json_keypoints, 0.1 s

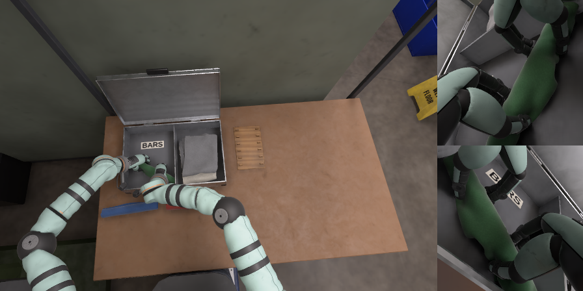R 565 106 870, 1 -1 -100, 100 -9 1, 15, tips 18 24 105, 18 55 106, 3 49 105. L 611 189 869, 0 0 -100, -60 80 -1, 16, tips 18 -24 105, 18 -56 106, 3 -50 105. Base. Camera 304 -98 1891, 34 -3 -94, -8 -100 0
{"right": {"points": [564.3, 107.0, 989.6, 547.3, 107.9, 869.5, 582.5, 104.9, 869.7], "thumb": [18.0, 23.7, 104.9], "index": [17.8, 54.6, 106.2], "middle": [3.4, 48.6, 105.0]}, "left": {"points": [610.9, 189.5, 989.1, 600.4, 203.3, 869.0, 622.3, 174.4, 869.3], "thumb": [17.9, -23.9, 104.6], "index": [17.9, -55.6, 105.9], "middle": [3.1, -50.0, 105.0]}, "base": [0.0, 0.0, 0.000]}

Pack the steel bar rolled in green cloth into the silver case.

{"right": {"points": [564.3, 106.4, 989.9, 546.3, 107.4, 869.8, 583.6, 104.2, 870.0], "thumb": [13.0, 20.1, 103.9], "index": [17.7, 58.6, 105.1], "middle": [3.4, 59.1, 105.0]}, "left": {"points": [611.1, 188.9, 989.6, 601.8, 201.9, 869.6, 621.2, 176.2, 869.6], "thumb": [13.4, -22.9, 103.6], "index": [17.8, -57.6, 104.9], "middle": [3.2, -59.5, 105.5]}, "base": [0.2, 0.2, 0.000]}
